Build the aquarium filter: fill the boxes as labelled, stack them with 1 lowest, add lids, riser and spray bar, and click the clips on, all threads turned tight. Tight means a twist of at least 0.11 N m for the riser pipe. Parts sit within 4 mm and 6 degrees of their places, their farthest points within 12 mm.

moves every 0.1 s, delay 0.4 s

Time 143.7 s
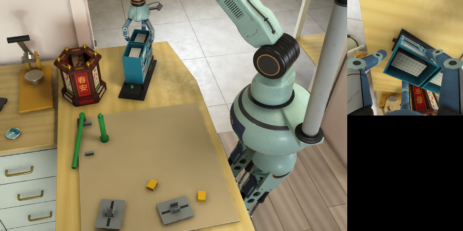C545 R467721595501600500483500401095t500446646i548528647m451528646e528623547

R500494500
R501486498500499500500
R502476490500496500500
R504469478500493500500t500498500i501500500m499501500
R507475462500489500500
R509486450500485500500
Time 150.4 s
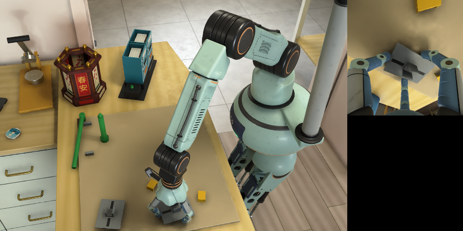C545 R502755405500600500594500534078t500457646i542523646m456524646e536628451

R489471557501518500500i479494497m521493497
R488472559501519500500
R488472560501519500500
R488473560501519499500
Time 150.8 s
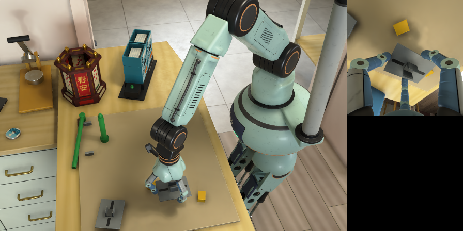C545 R499743419500600499598500519078t500457646i542523646m456524646e538618461

R488473562501519499500
R488474561501519500500t500508499i478494496m521493497
R488475562501520500500
R488477562501520500500
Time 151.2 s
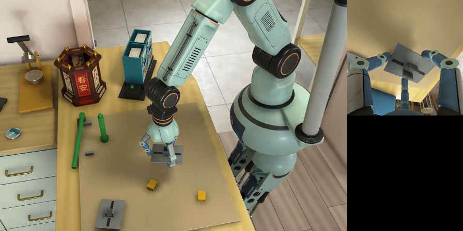C545 R494730445500600499600500490078t500457646i542523647m456524646e542607479

R487479562501519500500
R487481564501520500500t500507499i479494496m522494497
R487484564501520499500
R487485565501520499500
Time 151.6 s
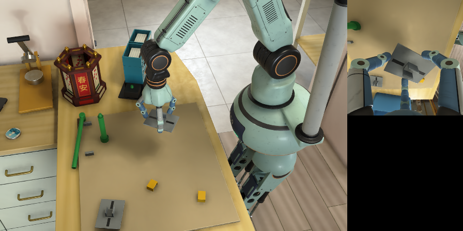C545 R489719472500600499592500462078t500458646i542524647m456525647e549599494

R486487566501521500500i479495496
R487490565501521500500m522494496
R486493567501521500500t500506499
R486495568501521500500
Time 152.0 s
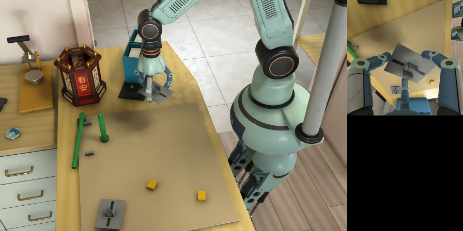C545 R484711500500600499577499436078t500458646i542524647m456525647e553597503

R486498568502521500500
R486499566502520500500
R486501567501521500500m522495496
R487502566501521500500
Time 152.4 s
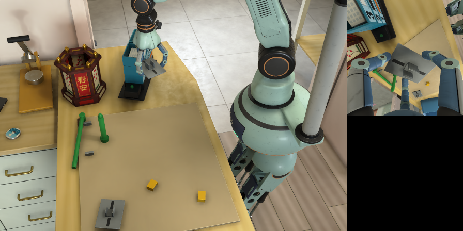C545 R478707529500600499553499415078t500458646i542524647m456525647e550598512

R488502558501518500500t500505499
R490502552501516500500
R491502546501514500500i478495496
R491502542501513500500
